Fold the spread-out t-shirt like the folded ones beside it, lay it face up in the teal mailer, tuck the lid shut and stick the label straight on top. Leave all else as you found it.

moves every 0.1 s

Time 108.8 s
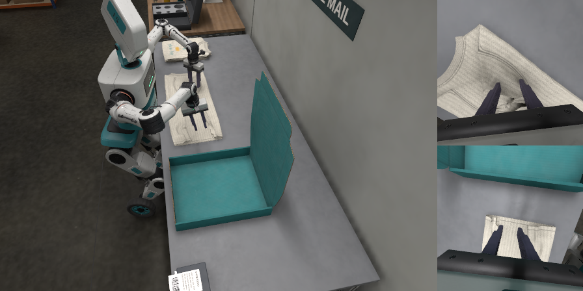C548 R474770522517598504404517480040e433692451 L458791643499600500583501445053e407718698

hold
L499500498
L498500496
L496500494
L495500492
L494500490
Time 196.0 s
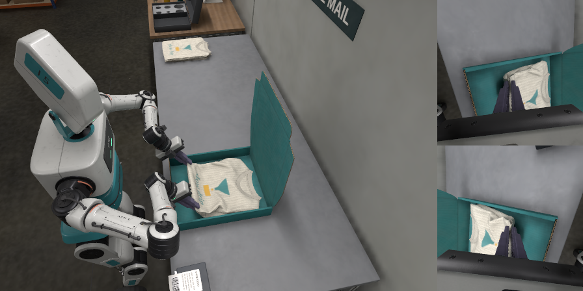C548 R473778407552585510417553483007e459691333 L461778466552585510583447516006e406732531

R485519497499500504500 L486519497499500504500e491513498
R486519497499500503500 L486519497499500503500e491512498
R488518498500500503500 L488518498500500503500e489515497
R490515498500500503500 L490516498500500503500e488516496
R493512498 L493512498e489514497
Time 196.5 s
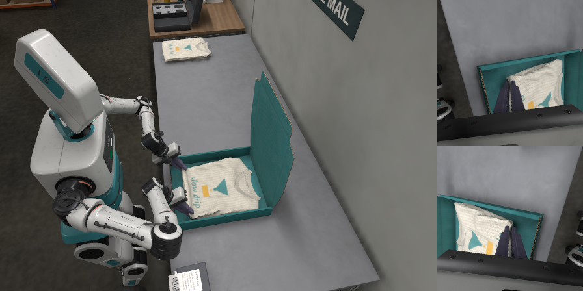C548 R467787405547588509414548483007e460697335 L455787465547588509586452517006e400740529

R495508499500500502500 L496508499500500501500e492510497
R498504500 L498504500500500501500
L499502500
hold
hold
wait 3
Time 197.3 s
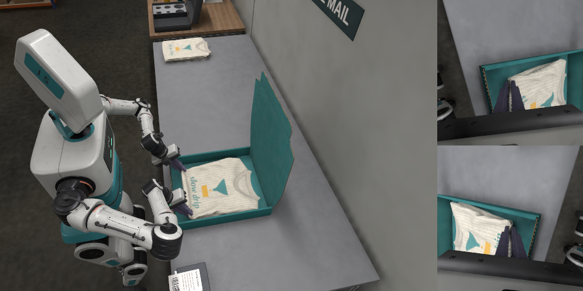C548 R466789405546588510413547483007e460698335 L454789465546588509587453517007e398742528

R500500500500500500509 L500500500500500500509
hold
R499501500 Le496505498
hold
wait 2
L500500500
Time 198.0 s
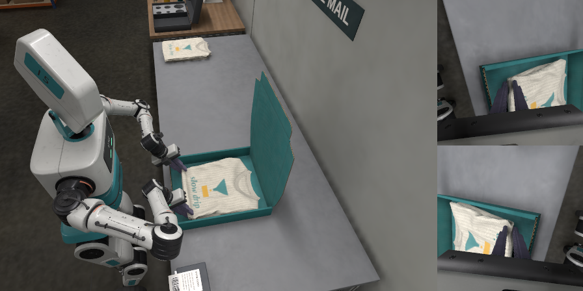C548 R466789405546588510413547483016e460698335 L454789465546588509587453517016e397743528

hold
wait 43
Le498503499
R500500500500500500510 L500501500500500500510
Le495507497
hold
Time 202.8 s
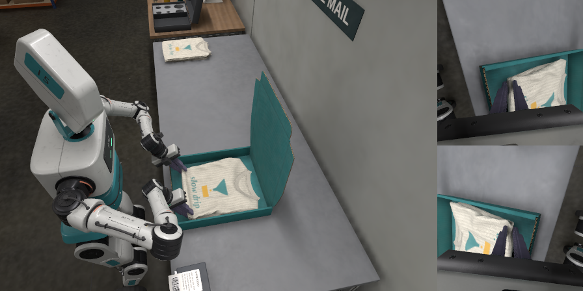C548 R466789405546588510413547483020e460698335 L454789465546588509587453517016e396745527

Le497505498
hold
hold
hold
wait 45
Le496505497
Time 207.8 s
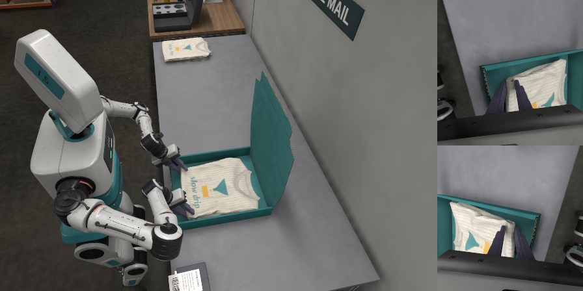C548 R466789405546588510413547483026e460698335 L454789465546588509587453517026e395747526

L499500500
R499501499
hold
R500500500
hold
hold
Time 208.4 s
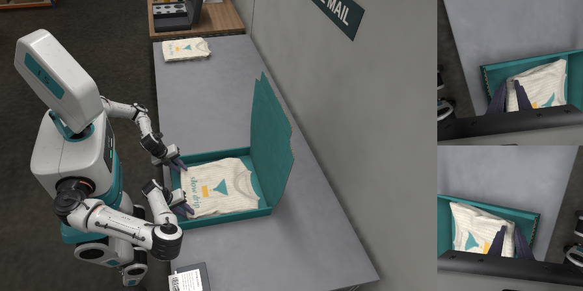C548 R466789405546588509413547483026e460698335 L454789465546588509587453517026e394748526

R498496499 L498496499
R494492499 L495492499499500501500
R492488499499500501500 L492488498
R491484498 L491484498500500501500
R493479498500500501500 L493479498500500502500
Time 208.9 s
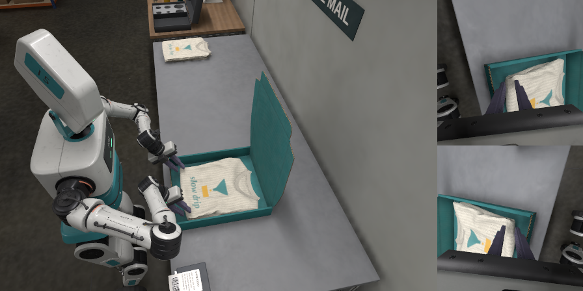C548 R462783405545589509413546483026e459696335 L450783464545589509587454517026e395748525

R495475499500500501524 L495475499500500502524
R497474499499500501500 L496473500e515493495
R498474500 L498473500500500501500e519489497
R500474500500500501500 L501474500e523478502
R503474500500500500500 L504475500e524470507
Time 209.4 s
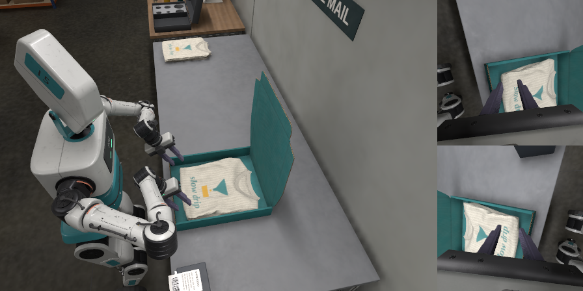C548 R461768404543590509412544482050e458687332 L449768464543590508588456517049e404742524

R507475501500500499500 L507475501500500499500e521470506
R509476502 L510476503e516475505
R512475503500500499500 L512476504500500499500e513478503
R515476503 L514476503e513477501
R515479503500500499500 L514478502501500499500e512480500
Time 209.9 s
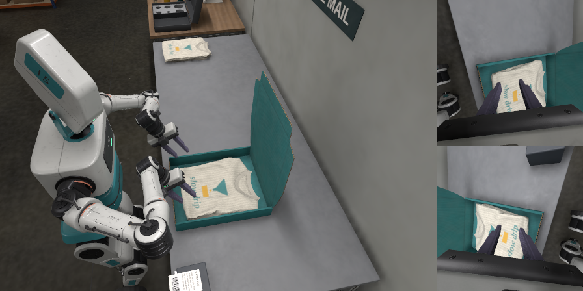C548 R467754406545589509413546482050e455678329 L456754465545589509587454517050e413727527

R514482503 L513482502e509485499
R511487502500500499500 L511487502500500499500e506489499
R508491502 L508491501
R505495501 L505495501
hold
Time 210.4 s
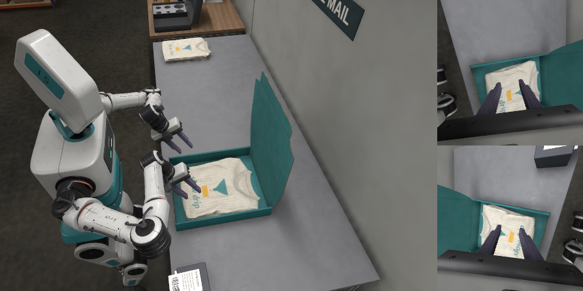C548 R472749406546588509413547482050e454675328 L460749466546588509587453517050e416722527

L500500500
hold
R500500500500500500510 L500500500500500500510
R500500500501500500500 L500497502502502500500
R501499500502500499500 L501494504503505501500
R502497500502499499500 L502490505505508502500e502486505
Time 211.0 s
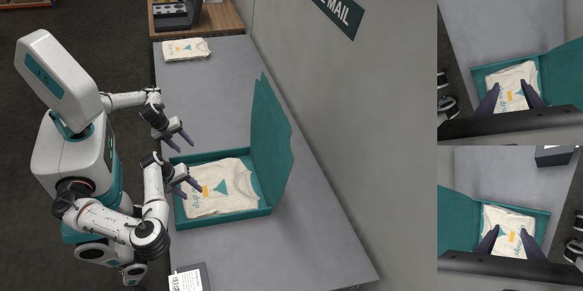C548 R472749406546588511414548483060e453676327 L460747467546588509588454511060e416721527

R503496500503498499500 L503487507507510502500e503476508
R503495500504498499500 L503484510509513502500e501468510
R503495500504498500500 L504481511510515503500e499462512
R504495501504498500500 L505481511510515503500e497460512
R505495501504498499500 L506481511510515503500e495462511
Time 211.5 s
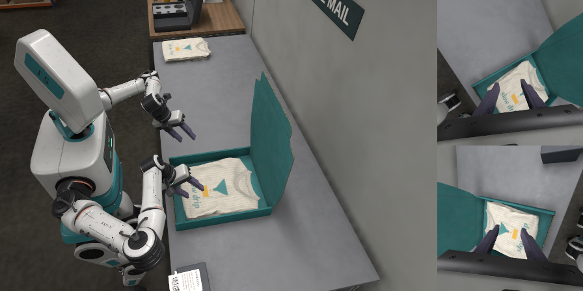C548 R474746407547586519415550483060e450677321 L463738473545588514589459479060e417703533

R504495500504498499500 L506481511510515503500
R503495500504498499500 L506481511510515503500e492462506
R504495500504498499500 L507481511510515503500e489457507
R504495500504498499500 L507480511510515502500e490469505
R503495500504498499500 L507481511510515503500e492476502
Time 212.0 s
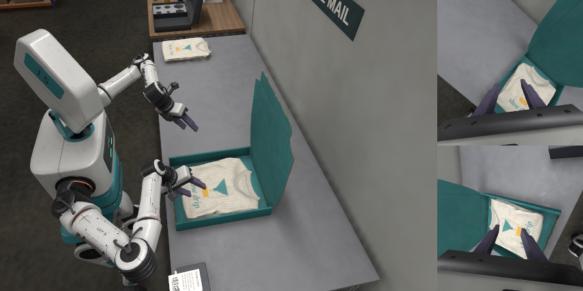C548 R476743407548584527417553484060e446679314 L466727479545588518579470447060e412684536

R503495500504498499500 L509481511510515503500e493479501
R504495500504498499500 L509481511510515503500e495485500
R504495500504498500500 L509482510510516502500e496490500
R504494501505498500500 L510482510511516502500
R504494501505498499500 L510481510511515501500
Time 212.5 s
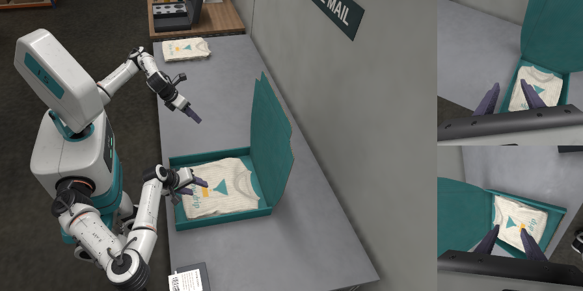C548 R478740407547581536418555485060e442681308 L472717485546586522561487421060e409676536

R504495500504498499500 L511480510510515500500
R503495500504498499500 L512480511510515500500
R504494500504498499500 L513480511511515500500
R504495500504498499500 L514479511511515500500
R504495500504498499500 L514480511510516501500
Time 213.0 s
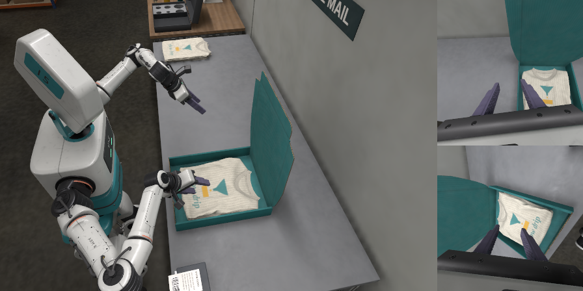C548 R480737407547577544419558486060e438683304 L479705490552582524535505406060e407672537

R503495500504498499500 L515480511510516500500
R503495500504498499500 L515480510511515500500
R503494500504498500500 L515481510511515500500
R504494500504498500500 L516482509510515500500
R504494500504498499500 L517482510510515500500
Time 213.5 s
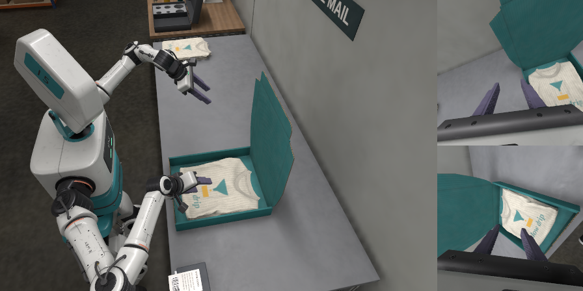C548 R482734407546573551421559487060e434685300 L487695496559578523506524403060e406670537

R504495500505498499500 L517483509511516500500
R504495500505498499500 L516484507511516500500e497494499
R503494500504498499500 L516485506510516500500
R503494500504498499500 L516485505510516500500
R504495500504498499500 L516486505509516499500
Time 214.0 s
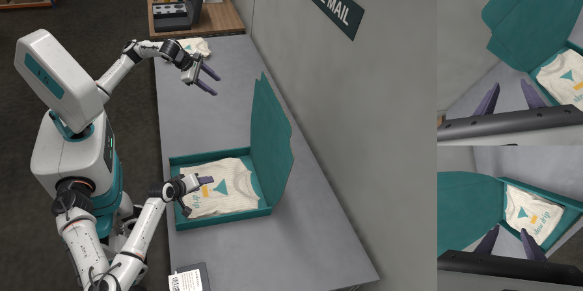C548 R484731407546567559422562490060e430687296 L496686500565574518477542412060e405668536

R504495500504498500500 L517487504509516499500
R503495500504498500500 L517488504509516499500
R503495500504498499500 L517488504508516499500
R503494500504498499500 L516488504508517499500
R504494500504498499500 L516489504509517499500
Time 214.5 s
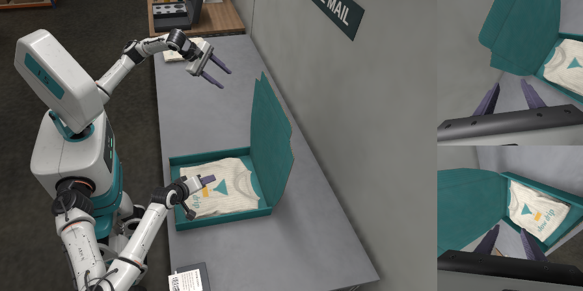C548 R486728407544562565423564491060e427689294 L506679502570571508452555432060e406668536

R504494500504498499500 L517490503509516498500
R503494500504498499500 L517490503508516498500
R503494500504498499500 L516490504508517499500
R504495500504498499500 L516490503509517499500
R504495500505498499500 L517491502509516499500
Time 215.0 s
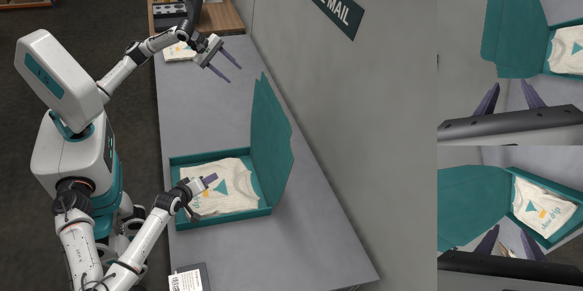C548 R488725407542556572425566493060e424690293 L515674504572569497436565460060e409668533

R503494499504498499500 L517492503508516499500
R503494499504498499500 L515494502508515499500
R503495500 L513495502507512499500
R502497500502499500500 L510496501505509499500
R501498500502499500500 L507498501503507499500
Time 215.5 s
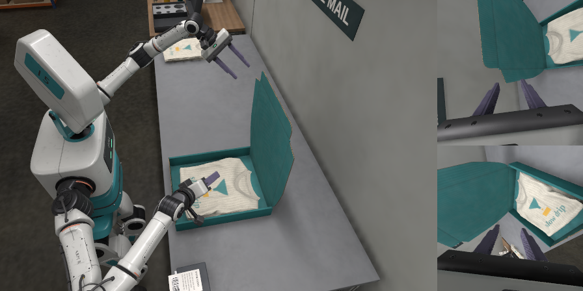C548 R489722407541551576426567495060e423691292 L522671505571570488429569484060e414667528

hold
hold
L500499500501500500500
hold
hold
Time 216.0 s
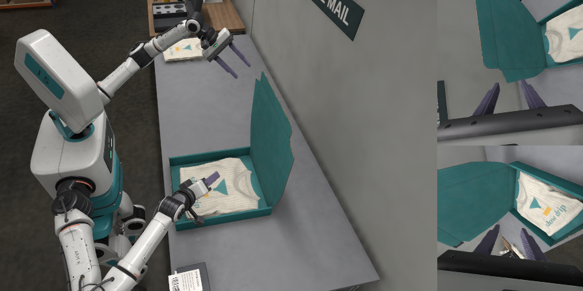C548 R490722406541550576426567495060e422691292 L522671505571570488429569486060e415667527

hold
R500499501501500500500
R500496503502499501500
R500493505503499501500
R500490508505500502500
R499486511508500503500e503494503
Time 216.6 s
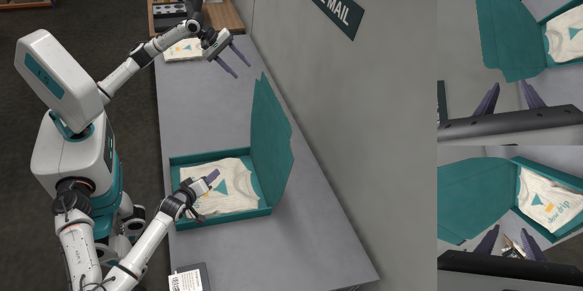C548 R490719409539547579424565498060e423691292 L522671505571570488429569486060e415667527

R500481512510499503500
R501477513511500504500
R502474514513500505500
R505468515515500505500
R507464514516501506500e508495506
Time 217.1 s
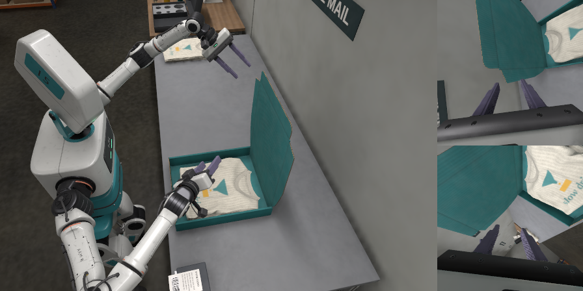C548 R491706416535531588419558512060e426690294 L522671505571570488429569486060e415667527

R510461512517503507500e507493505
R513458510519504507500e507496505
R517456507520505508500e508496506
R522454504520506508500e509495507
R526454500521508509500e509496507
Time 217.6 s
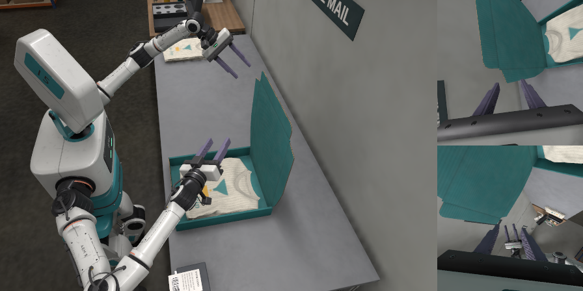C548 R499682421540504592414537536060e430686297 L522671505571570488429569486060e415667527

R530457496521509511500e509495508
R533460492520510512500
R537465488519512513500
R538471485519513514500
R539477482518514516500e509495509
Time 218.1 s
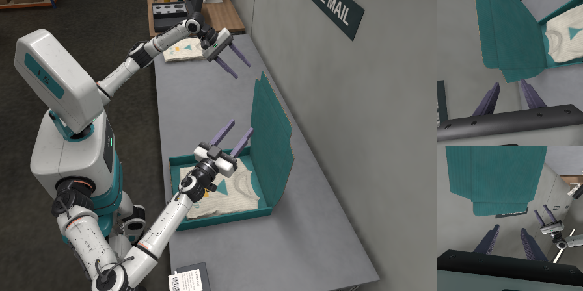C548 R518661416560483579420498560060e436683302 L522671505571570488429569486060e415667527

R539485481516514518500e509496509
R538495481514513519500e509496509
R535503482513513520500e509494510
R530510483511512522500e508493510
R526515485510511523500e507494509
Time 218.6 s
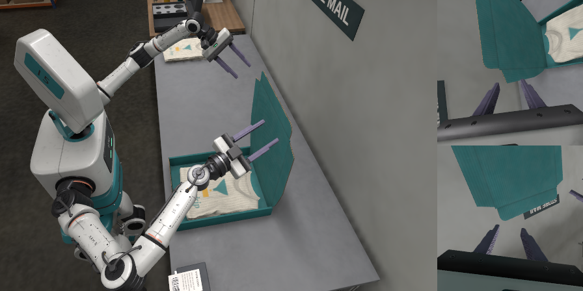C548 R538659406582492557446455571060e440680307 L522671505571570488429569486060e415667527

R521518486510511524500e507493510
R515519487510510525500e506491510
R510519488511509525500e505491509
R505517488512509526500
R500514489514510526500
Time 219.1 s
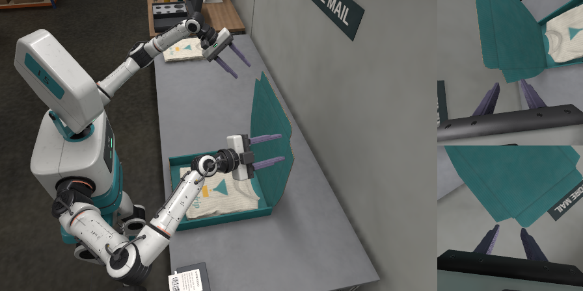C548 R546670399587523543489424564060e443675312 L522671505571570488429569486060e415667527

R495511490515510526500
R492507491516510525500
R488503492517509524500
R485500493516509523500e498488504
R484497494515509521500e498487504
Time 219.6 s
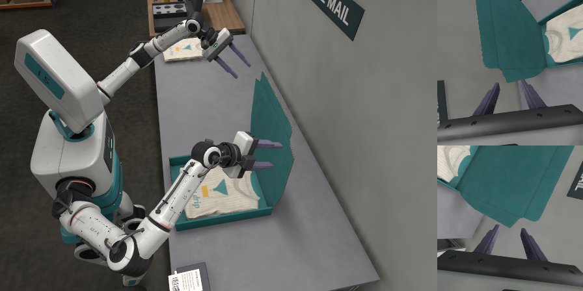C548 R540673394577550540537414535060e444670315 L522671505571570488429569486060e415667527

R483495497514508519500e499490504
R484496498512506517500e499492503
R486495498510505514500e499493503
R487495499508504511500e499494502
R490496500505502508500
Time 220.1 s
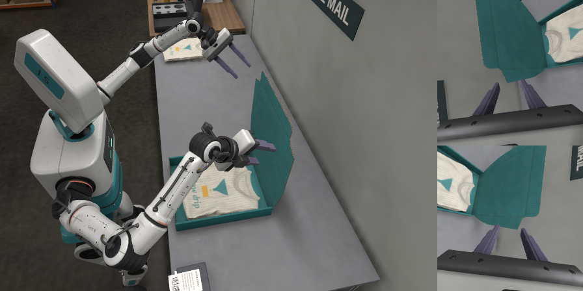C548 R532670392565562544565424511060e443666316 L522671505571570488429569486060e415667527

R494497500503501505500
R497499500502501503500
hold
hold
R509501501498500500500
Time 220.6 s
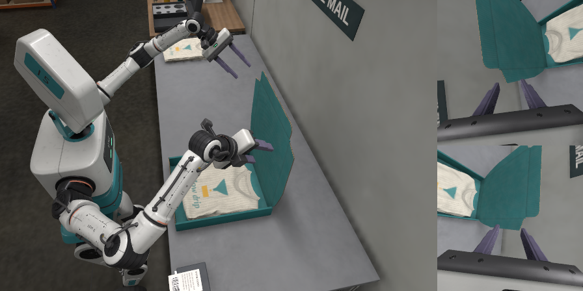C548 R530669393562564545569428507060e443666316 L522671505571570488429569486060e415667527

R518502502496500501500
R522503503495500501500
R522502503495501501500
R522502502496501501500
R520502501496500500500
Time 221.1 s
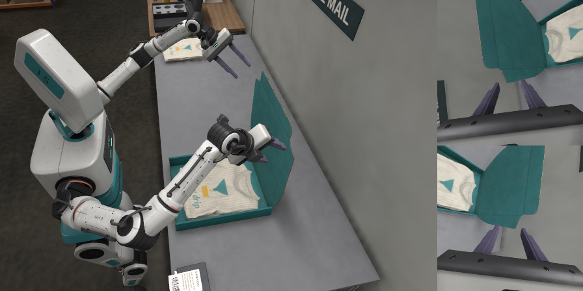C548 R541670394561569540571430513060e449663328 L522671505571570488429569486060e415667527

R513501501
R504500500499501500500
hold
hold
R503503502 L503503500
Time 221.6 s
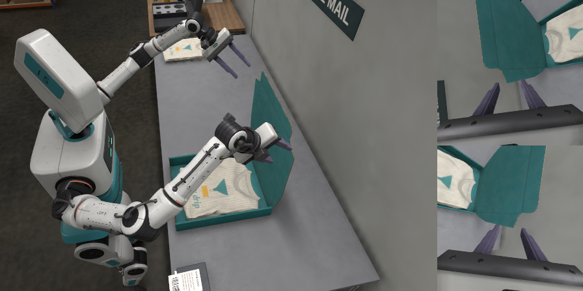C548 R544671394561570538571431514060e450662332 L522671505571570488429569486060e415667527

R506506504 L506506499
R509510506 L511510498
R511513507 L514513498
R512515508 L515515498
R513514509e504503509 L515515498
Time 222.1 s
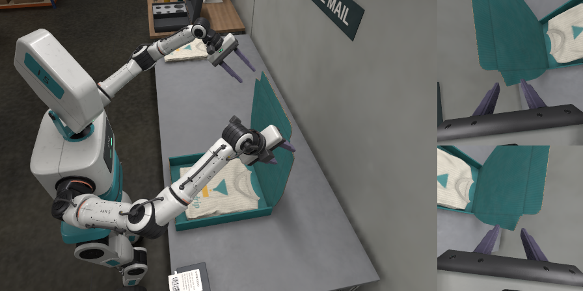C548 R549676397561570538571431514060e453664335 L528677504571570488429569486060e418669525

R512514509 L514514498
R512513509 L514514497
R512514508 L515514497
R512514508 L515513498
R510511506 L511511498
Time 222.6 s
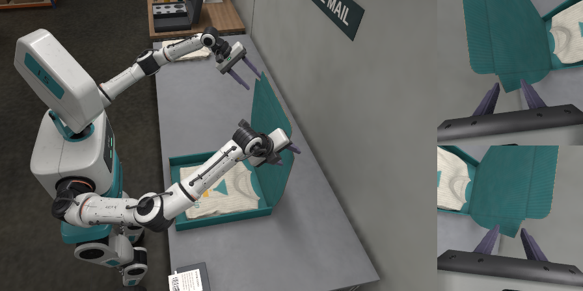C548 R556684402561570538571431514060e456667341 L536684502570570488429569486060e423672520

R506507505 L507507499
R503503502 L503503500
L501501500
hold
hold
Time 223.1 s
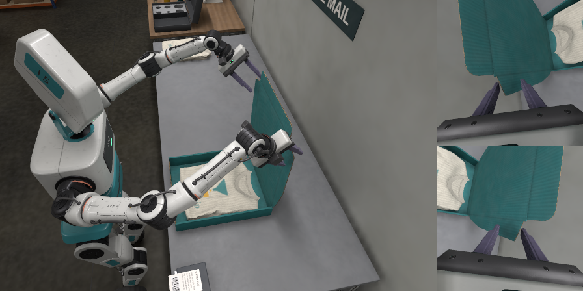C548 R558686403561570538571431514060e457668343 L538686502571570488429569486060e424673519

R496501499 L496501499499500500500
R492502498500500501500 L492502498499500501500
R487503497500500502500 L487503498500500502500
R483504498500500503492 L483504496500500502492
R479504496499500504500 L479506495499500504500e489500514
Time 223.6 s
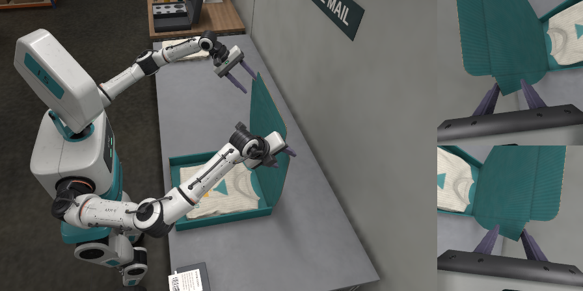C548 R551688402559572538573433514060e455668338 L532688501569571487428568485060e421674524

R477505496499499504500 L477507495499500505500e490498512
R476506496499500506500e493496487 L476507494499500506500e491498509
R475506496498500508488 L476508493498500508488
R475505496498499508500 L476507493498501509500
R475507496499500508500 L476507493498501508500
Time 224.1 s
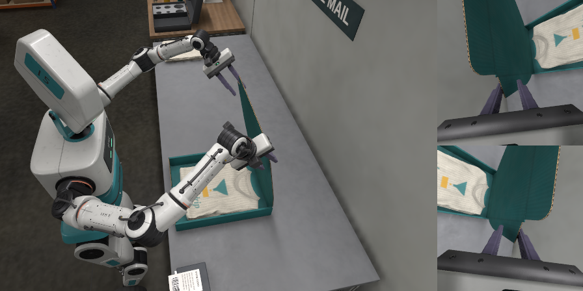C548 R538691400550579536580442516040e452667331 L519691498560579485420558484040e416673529

R475507496499500508500 L475507493498500508500
R475507496498500508490 L475508494499500508490
R475509496498500508500 L476508494499500508500
R476510495499500507500e495498491 L477510494499500507500
R478510495499500505500 L478511495499501504500
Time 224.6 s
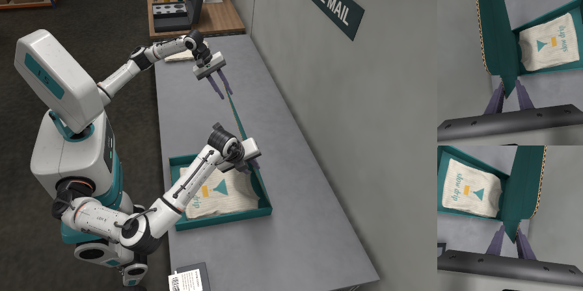C548 R524696397539586534587454517030e450667326 L505695494549586484413546482030e413674532

R479511495 L479513495
R480511496500499499500 L480512497500500499500e485506515
R480511496501499497500 L480511497501500498500e483505515
R482510496501500496500 L482509497501500496500
R485508497501500496500 L485508497500500496500
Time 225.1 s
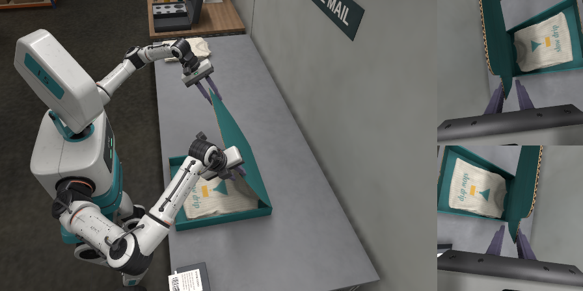C548 R514701395543584534585450517030e444670315 L494701492553583484415551483030e404678541

R489506498501500497500 L489506497500500497500
R493505499501500498500 L493504498501500498500
R497503499 L496502499
hold
hold
hold
